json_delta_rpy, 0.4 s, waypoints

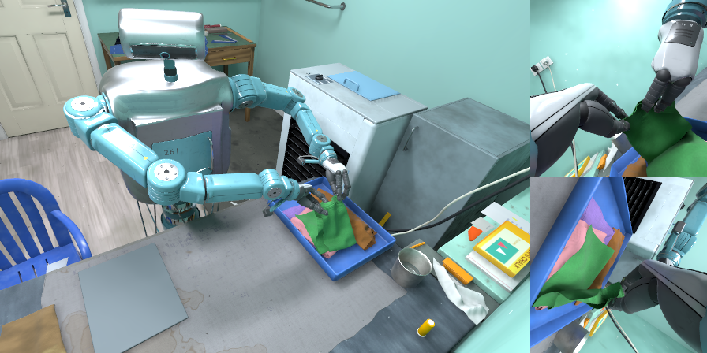R 510 316 137, 73 51 -45, -64 75 -17, 1, tips 14 38 126, 21 51 126, 2 56 128. L 498 391 155, 70 -20 -69, -68 12 -73, 0, tips 18 -39 125, 23 -52 126, 3 -44 124. Base. Camera 945 -253 814, -62 46 -64, 53 84 9

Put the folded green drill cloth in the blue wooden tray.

{"right": {"position": {"x": -23.8, "y": 1.4, "z": -31.1}, "rotation": {"roll": -5.4, "pitch": -3.7, "yaw": 5.0}, "thumb": {"thumb_x": 4.6, "thumb_y": 28.9, "thumb_z": -12.8}, "index": {"index_x": -1.3, "index_y": -16.6, "index_z": -7.7}, "middle": {"middle_x": 2.9, "middle_y": -15.5, "middle_z": -7.8}}, "left": {"position": {"x": -30.8, "y": 6.9, "z": -36.4}, "rotation": {"roll": 0.1, "pitch": -0.1, "yaw": 0.0}, "thumb": {"thumb_x": 0.2, "thumb_y": -25.3, "thumb_z": -11.1}, "index": {"index_x": -4.5, "index_y": 20.7, "index_z": -9.8}, "middle": {"middle_x": 1.6, "middle_y": 5.6, "middle_z": -3.7}}}
